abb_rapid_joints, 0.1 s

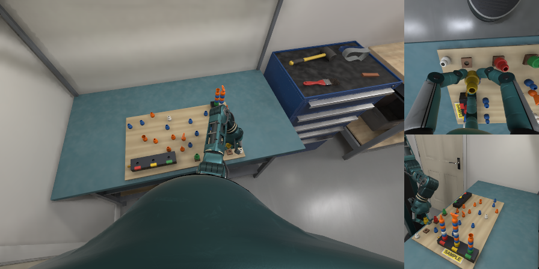R joints 12 26 69 -40 -101 -84, 488 -160 90, 0 0 -100, 41 91 0, 21, tips 0 -18 151, 17 10 151, -17 10 151. Torso joints 840. Base. Camera 98 -4 869, 51 -3 -86, -5 -100 0
MoveAbsJ [12.3,26.3,68.6,-39.9,-101.3,-84.0], vmax, fine, tool0;
g_MoveTo 21.3;
Set_thumb [0.0,-17.9,151.2];
Set_index [17.0,9.8,151.3];
Set_middle [-16.8,9.7,151.0];
Set_torso [839.6];
Set_base [0.0,0.0,0.0];

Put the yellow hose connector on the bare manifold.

MoveAbsJ [7.4,22.4,77.6,-40.3,-97.5,-96.5], vmax, fine, tool0;
g_MoveTo 6.6;
Set_thumb [0.0,1.9,140.5];
Set_index [-8.1,-4.9,134.7];
Set_middle [8.4,-4.8,133.7];
